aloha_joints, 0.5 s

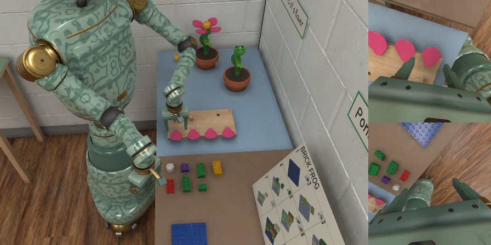R joints 40 -19 27 93 73 162 78, 477 -268 926, -5 0 -100, 0 -100 0, 110. L joints 43 30 -78 107 77 -107 54, 339 104 804, 1 1 -100, -79 -61 -1, 72. Torso joints 385. Base. Camera 949 -703 1896, -40 56 -72, 84 55 -3
[0.755, 0.516, -1.353, 1.860, 1.342, -1.859, 0.949, 0.65, 0.690, -0.340, 0.469, 1.624, 1.276, 2.819, 1.365, 1.00, 0.385, 0.000, 0.000, 0.000]

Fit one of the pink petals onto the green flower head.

[0.741, 0.489, -1.364, 1.817, 1.305, -1.831, 0.903, 0.65, 0.690, -0.339, 0.469, 1.623, 1.276, 2.819, 1.365, 1.00, 0.385, 0.000, 0.000, 0.000]
